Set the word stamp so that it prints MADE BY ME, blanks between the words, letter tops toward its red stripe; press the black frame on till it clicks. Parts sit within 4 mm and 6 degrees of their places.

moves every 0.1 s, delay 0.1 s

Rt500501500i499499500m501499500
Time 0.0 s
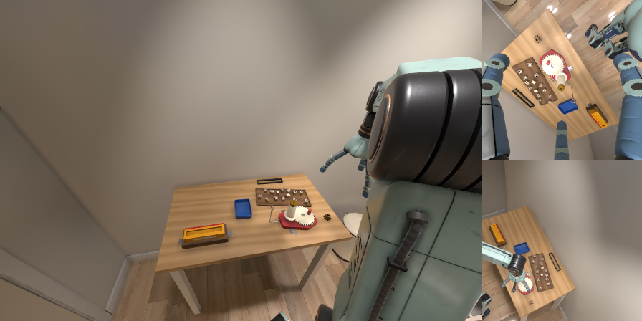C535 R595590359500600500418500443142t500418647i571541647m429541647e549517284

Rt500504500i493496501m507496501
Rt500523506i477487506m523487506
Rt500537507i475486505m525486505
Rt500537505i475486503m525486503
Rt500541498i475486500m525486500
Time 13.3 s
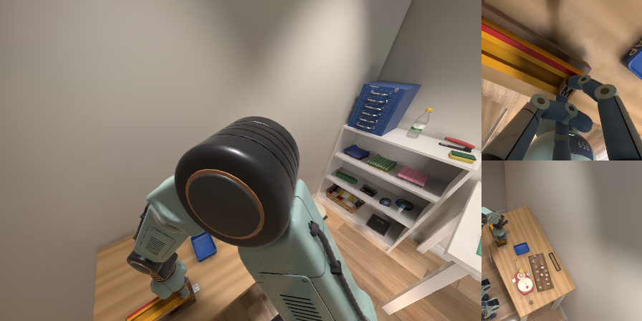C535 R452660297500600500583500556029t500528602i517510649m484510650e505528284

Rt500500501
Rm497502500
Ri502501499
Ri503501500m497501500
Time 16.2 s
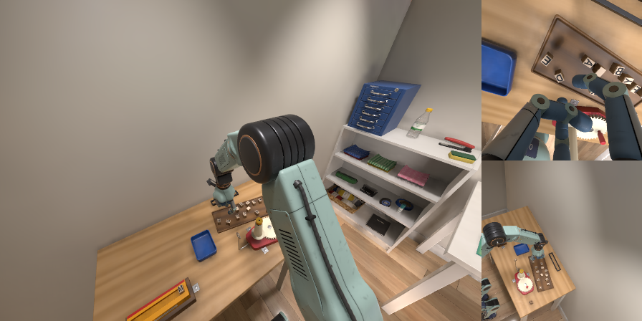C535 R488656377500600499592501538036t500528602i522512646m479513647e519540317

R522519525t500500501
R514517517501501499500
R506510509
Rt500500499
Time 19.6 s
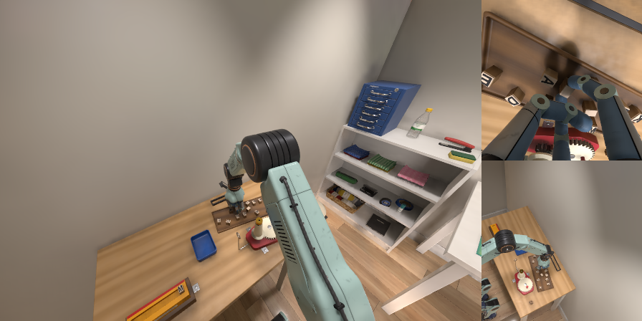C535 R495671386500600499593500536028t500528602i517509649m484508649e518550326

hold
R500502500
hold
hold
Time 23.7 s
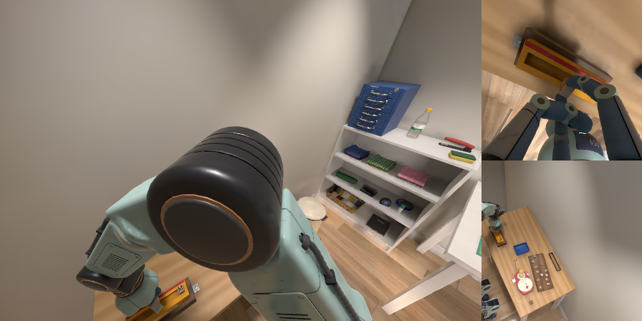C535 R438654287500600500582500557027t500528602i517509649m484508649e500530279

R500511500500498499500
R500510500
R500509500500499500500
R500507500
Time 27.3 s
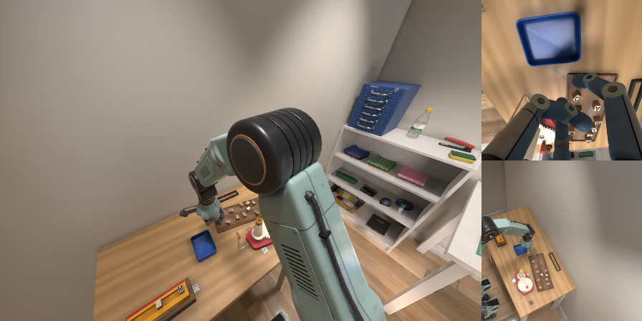C535 R475652357500600500502500600036t500528602i522512647m479512646e515532304

R529509553500478500500t500500501
R526514550500480500500t500500501
R524518545501483500500
R518520534501489500500
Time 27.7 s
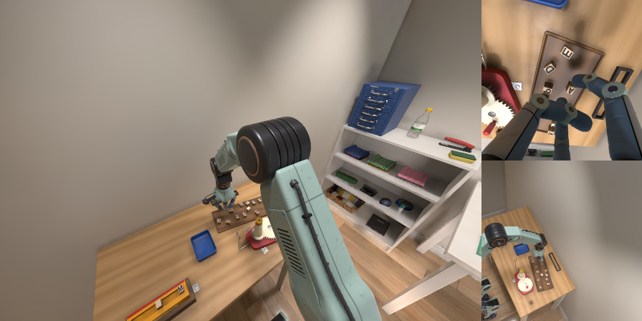C535 R486658379500600499473501596036t500528603i522512647m479512646e517541317

R512519521501494500500t500500499
R505512510
R501504503
hold
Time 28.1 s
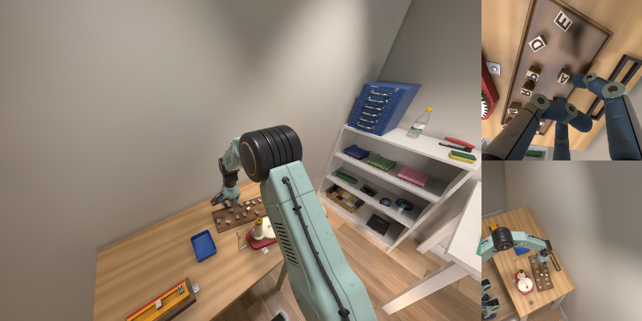C535 R490663385500600500467500595036t500528602i522512647m479512646e518546322

hold
Rt500500501
hold
R500503498t500499500
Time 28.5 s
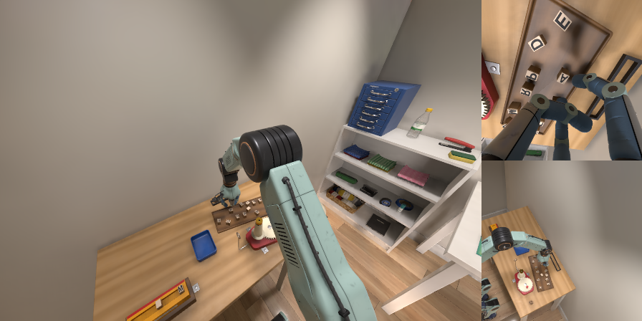C535 R489663385500600500468500595036t500528602i522512647m479512646e518546322

R501509495500500499500t500500499
R502514495
R501515497t500500501
R500513498t500500501
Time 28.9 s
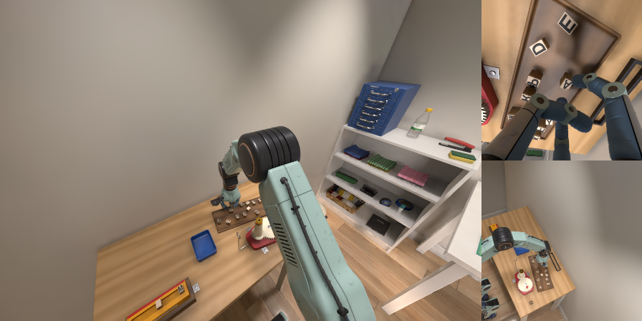C535 R490668383501600500468500595036t500528602i522512647m479512646e517547323

R500510499
R500506500
Rt500500499
hold
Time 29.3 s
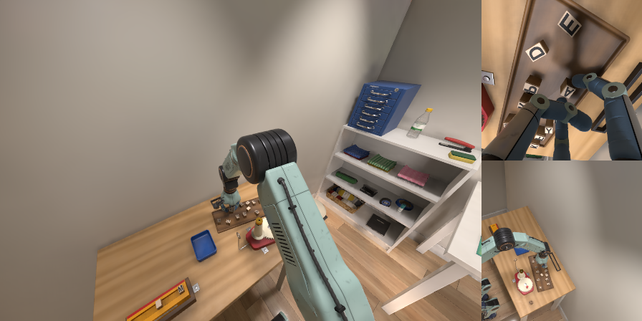C535 R490671383501600500468500595036t500528602i522512647m479512646e516549324

hold
Rt500500501i497499501m503499501
Rt500500501
hold
Ri497498501m503498501
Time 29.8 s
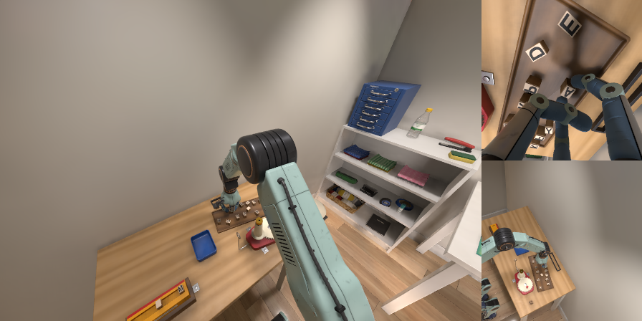C535 R490671383501600500468500595033t500528603i519511648m481511647e516549324

Rt500500499
Ri497498500m502498501
Ri496497499m503498500
Ri495497498m504498499
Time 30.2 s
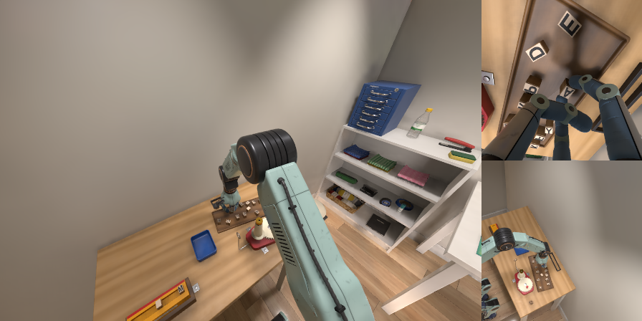C535 R490671383501600500468500595029t500528602i517510649m483510649e516549324

Rt500500501m505498499
Ri495498499
Ri495499499
hold
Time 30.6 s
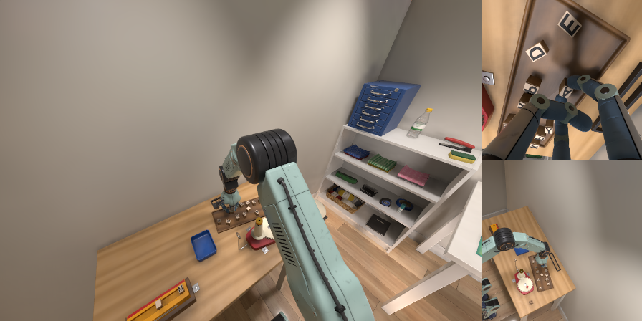C535 R490671383501600500468500595027t500528603i516508649m484509649e516549324

R500498500t500500498
R500489500t500500499m505499498
R499478497500499500500
R494467487500493500500
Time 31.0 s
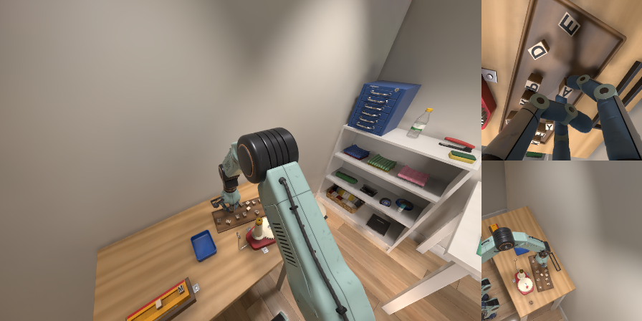C535 R490666382500600500467500594027t500528602i516508649m484508649e517546322

R488463473500486500500
R482467460500477500500
R477475451500468499500
R475484446499463499500
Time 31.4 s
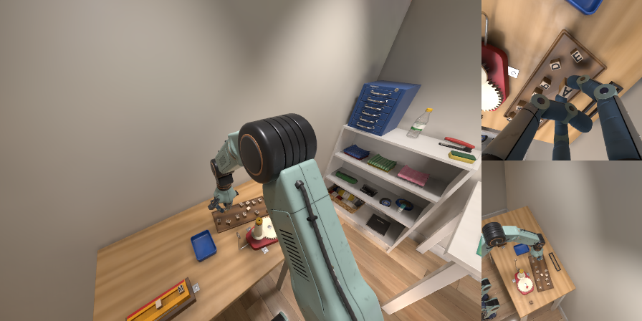C535 R483652366501600501438499578027t500528602i516508649m484508649e518534308

R474490444499462500500
R473495443499461500500
R473499442499460500500
R474501443499461500500
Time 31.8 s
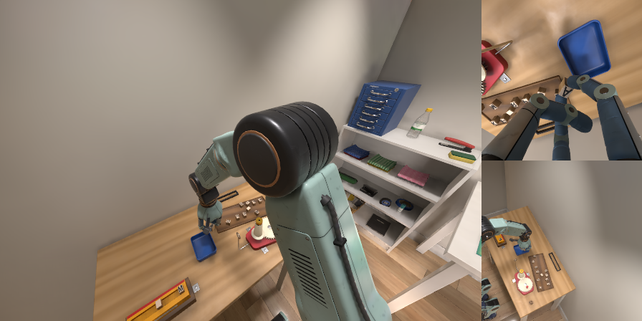C535 R471649341501600502405500530027t500528602i516508649m484508649e517527295

R473501442498461500500
R473501442498461500500
R474501444499462500500
R474501446499466500500
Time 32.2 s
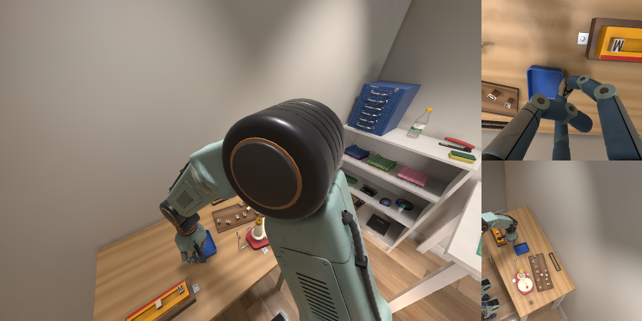C535 R460649315501600501404501472027t500528602i516508649m484508649e514524286

R476503450499472500500
R482507462499481500500
R487510473499490500500
R494507487
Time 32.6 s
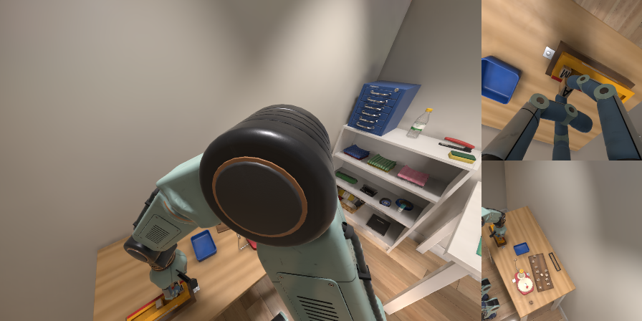C535 R452652298501600501417501444027t500528602i516508649m484508649e510525282

R498503496499499501500
hold
hold
R500504501
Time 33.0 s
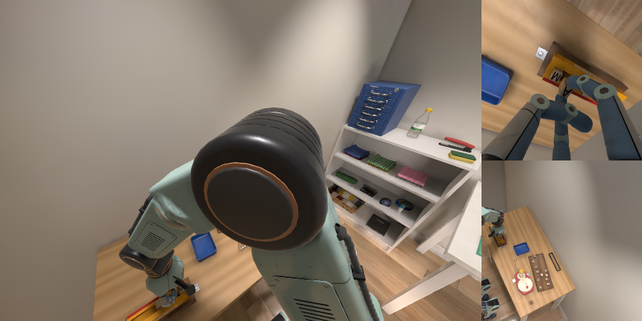C535 R452653297500600500418500443027t500528602i516508649m484508649e509525281

R499508501
R499510500
R500511500
R501510500500501501500
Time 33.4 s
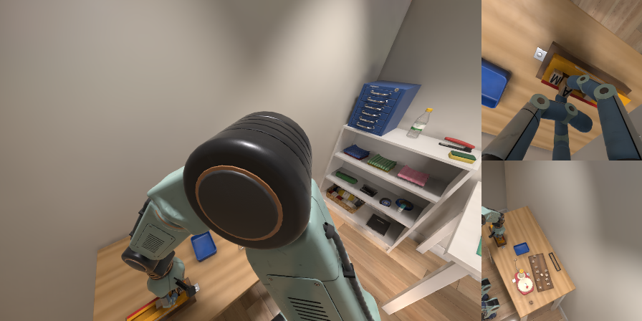C535 R451657297500600500417500444027t500528602i516508649m484508649e506527283

R501509501
R501507501
R501505501
hold
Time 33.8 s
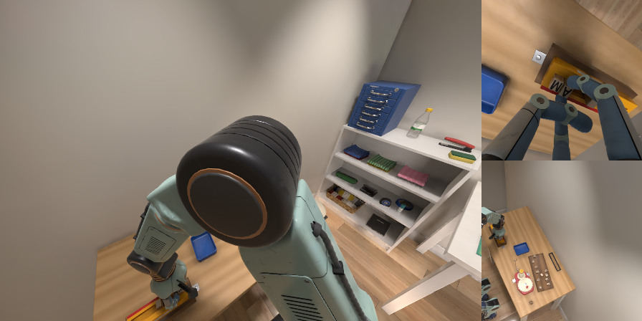C535 R452660297499600500417499444027t500528602i516508649m484508649e505528283

hold
hold
Ri503502500m497502500
hold
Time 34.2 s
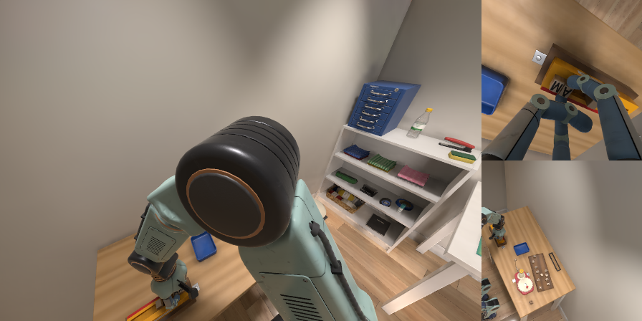C535 R452660297499600500417499444028t500528602i517508649m483508648e505528284

hold
Rt500500501i503502500m497502500
hold
Ri502502500m498502500
Ri502502499m498502499
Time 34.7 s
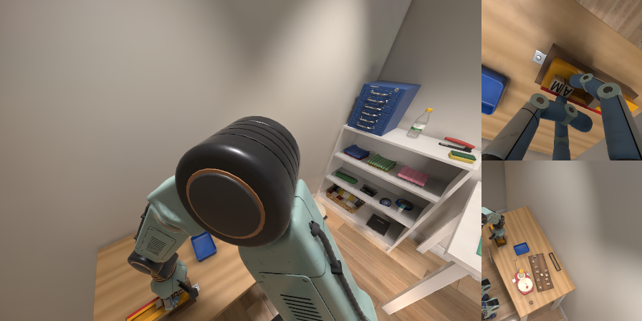C535 R452660297499600500417499444034t500528603i520510649m480511648e505528284

Rt500500499i502502499m498502499
hold
Ri500501499m500500499
Rt500500501i499500499
Rt500500501
R501498501
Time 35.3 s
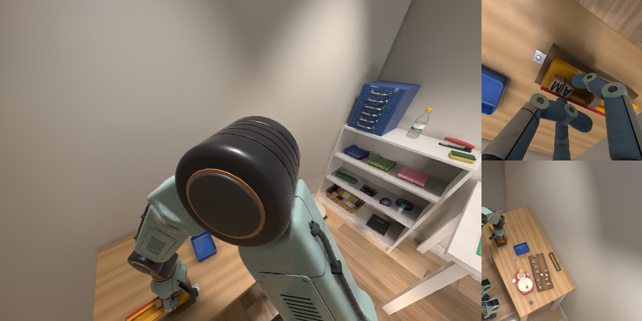C535 R452660297499600500417499444036t500529603i521512647m479512647e505528284

R502489502500499500500
R504480507500498500500t500500499
R511480522500495500500
R519487538500491499500
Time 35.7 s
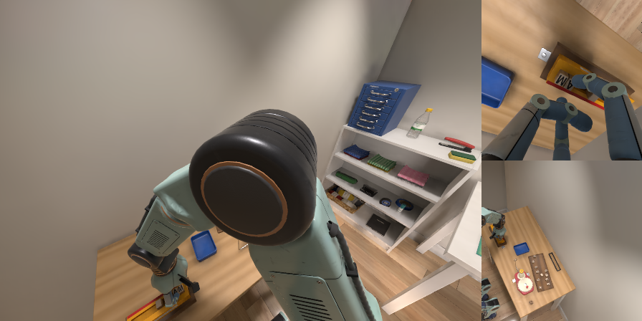C535 R454654302499600500419499441036t500529602i521512647m479512647e510525284

R524494548500487499500t500500501
R526498551500484500500t500500501
R527499552500483500500
R527500553501483499500
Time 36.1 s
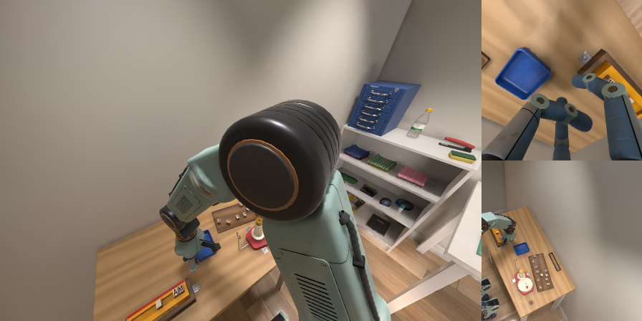C535 R465652324499600499434499425036t500528603i521512647m479512647e515525290

R527501554501483499500t500500499
R527502553501483499500
R526505552501483499500
R526510552501482499500
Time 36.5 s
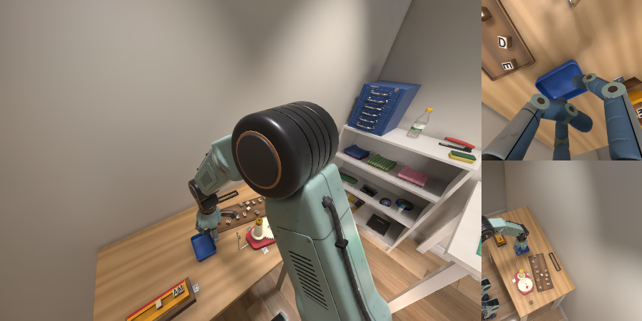C535 R477653348500600499456499410036t500529602i521512647m479512647e517529299

R524515548501484500500t500500501
R522519544501486500500
R516520534501490500500
R510518522501495499500
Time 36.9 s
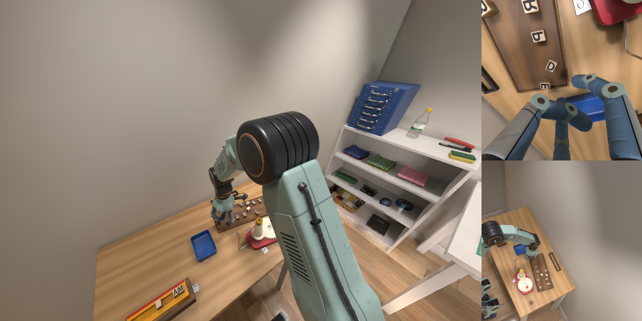C535 R486660366500600499475499403036t500529603i521512647m479512647e517537311

R505511510501498499500t500500499
hold
hold
hold
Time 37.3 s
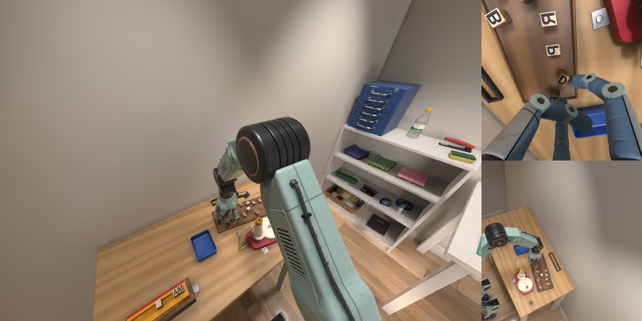C535 R487663369501600500477500403036t500529602i521512647m479512647e517539314

Rt500500501
hold
R500504501t500499500
R499510504500500501500t500500499
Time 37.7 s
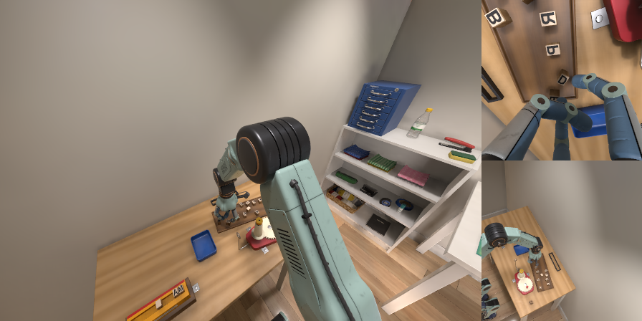C535 R487664369501600500477500403036t500528603i521512647m479512647e516539314

R499513505
R500514504t500500501
R500513502t500500501
R500509501
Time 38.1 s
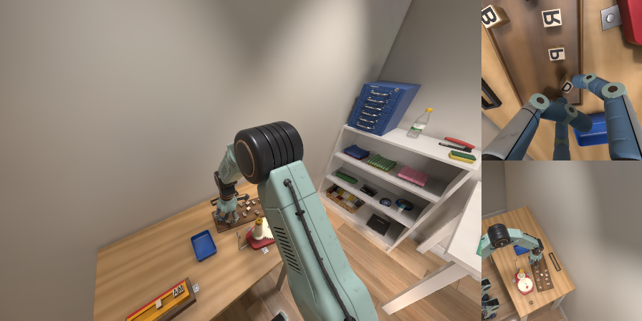C535 R487670371500600500477500403036t500528603i521512647m479512647e515543318

R500506500
R500503500500499500500t500500499
hold
hold
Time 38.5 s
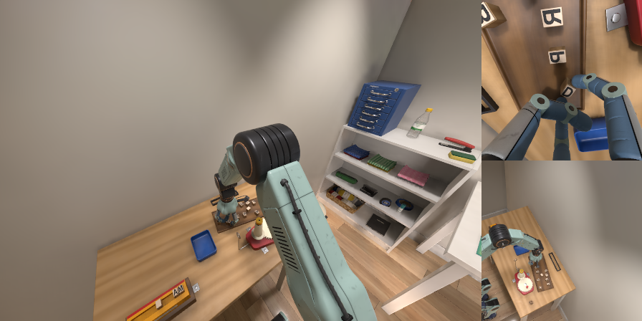C535 R487671371500600500478500402036t500528602i521512647m479512647e515544318

Ri497499501m503499501
Rt500500501
Ri497498501
Ri497498500m503498500
Rt500500499i497498500
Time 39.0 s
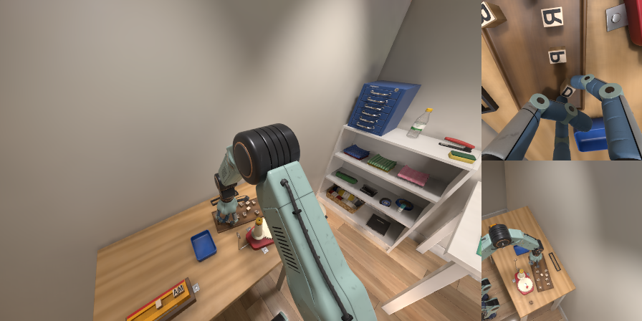C535 R487671371500600500478500402032t500528603i519511648m481511648e515544318

Ri497498500m503498500
Ri497498500
Ri497498500m503499500
Rt500500501m503499500
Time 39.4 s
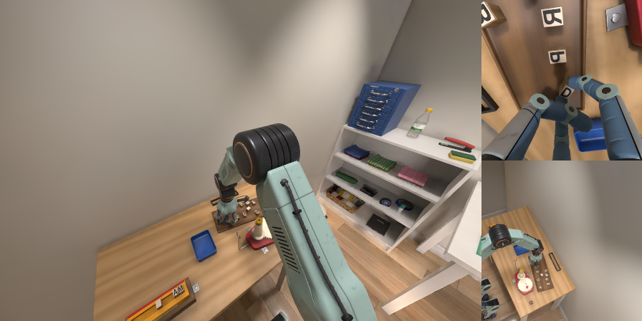C535 R487671371500600500478500402029t500528602i517509648m483510648e515544318

Ri496499500
Rm504499500
hold
R500499500t500500499i496499499
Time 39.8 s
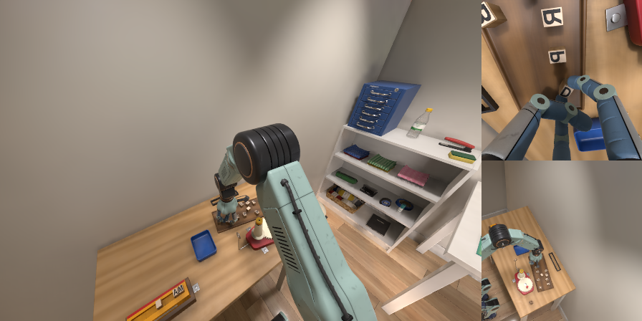C535 R487671371500600500478500402028t500528603i516508649m483509649e515544318

R500491500
R499480498500501500500
R495470490500503500500
R489465479500505500500
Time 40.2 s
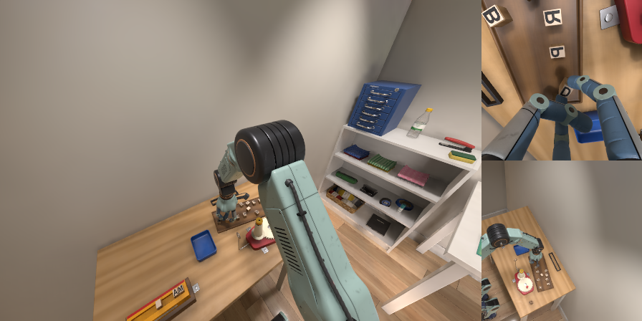C535 R486663369500600500476500403028t500528602i516508649m483509649e516539314

R482468467500509500500
R478474457499513500500
R475481452499515500500
R473487450499516500500
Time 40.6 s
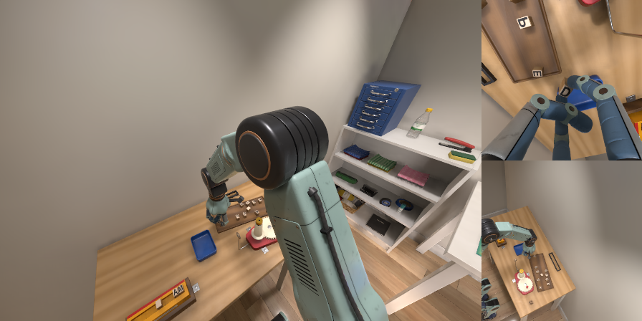C535 R477651351500600500459500409028t500528602i516508649m483509649e517529300

R473494449499516500500
R472498447499516500500
R472500448500516500500
R472500448500516500500
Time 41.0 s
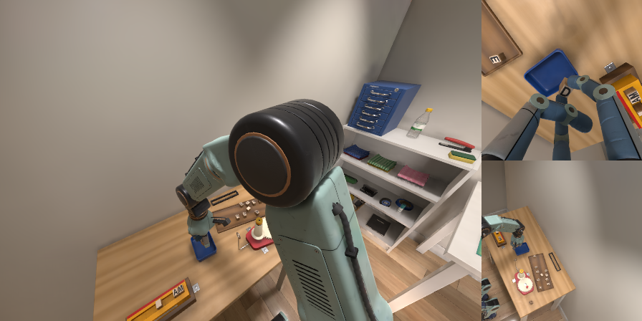C535 R465649328500600501438501421028t500528602i516508649m483509649e516525290

R472500449499516500500
R472501449499516501500
R474502452499514501500
R477503456499512500500
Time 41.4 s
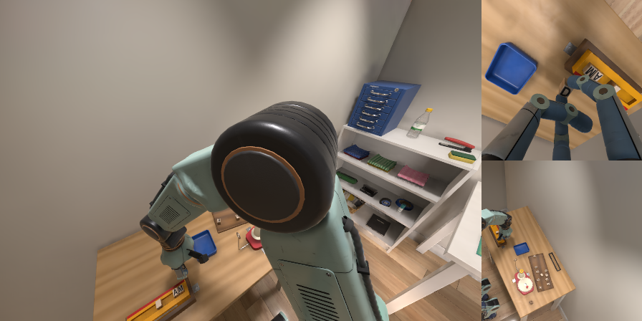C535 R453649306500600501422501438028t500528602i516508649m483509649e512525283

R482507466499508500500
R487509478499504501500
R494507490
R498503497
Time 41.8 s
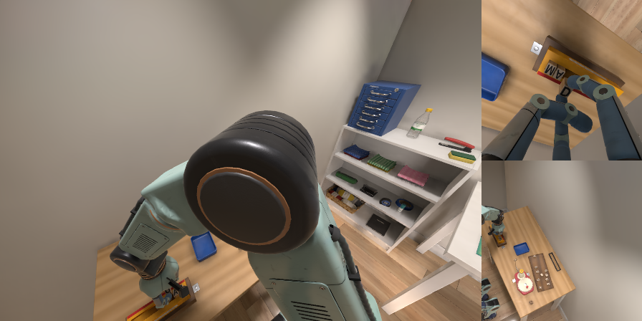C535 R448652295500600500417500444028t500528602i516508649m483509649e507526281

hold
hold
R501504500
R501508499500501500500
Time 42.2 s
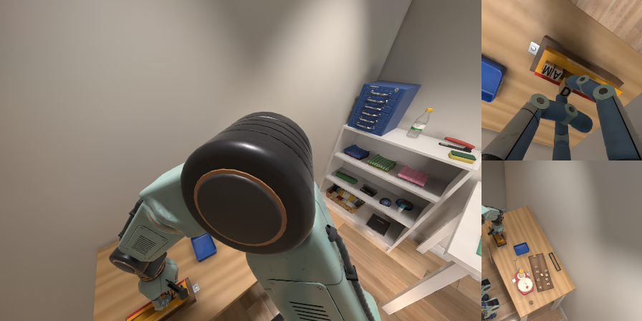C535 R448653295500600500417500444028t500528602i516508649m483509649e507526281

R501510499501502499500
R500511500
R500510500
R501509500
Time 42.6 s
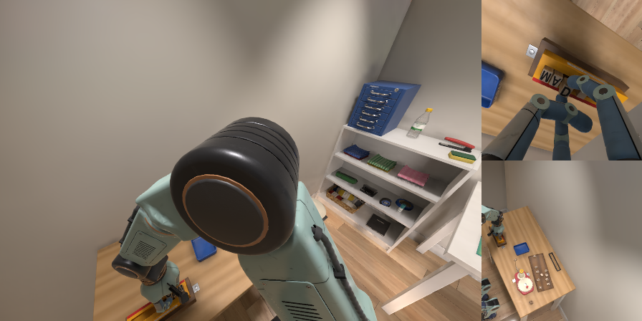C535 R448658295501600501416501446028t500528602i516508649m483509649e504528282

R502507501
R502505501
R501502501
hold
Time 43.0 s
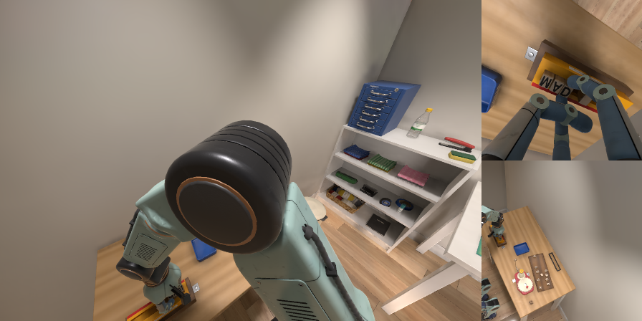C535 R449660295501600501416501446028t500528602i516508649m483509649e503529282

hold
R500500500501501500500
hold
R500500500500500500500
